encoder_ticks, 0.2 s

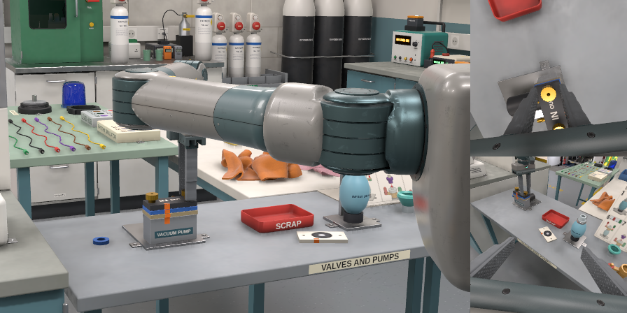R joints 46 27 -19 137 -111 91 16, 535 -60 275, 44 74 -51, 85 -53 -3, 128. L joints 91 55 -90 71 -90 90 -56, 678 513 111, 0 0 -100, -95 -32 0, 42. Torso joints 653. Base. Camera -1016 413 568, 98 0 -22, 0 -100 2
2576,2360,1835,3609,788,3085,2224,128,3079,2676,1022,2857,1026,3076,1414,42,653,0,0,2048

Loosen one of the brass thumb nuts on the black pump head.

2576,2360,1835,3609,788,3085,2225,128,3078,2680,1023,2863,1025,3071,1418,2,653,0,0,2048
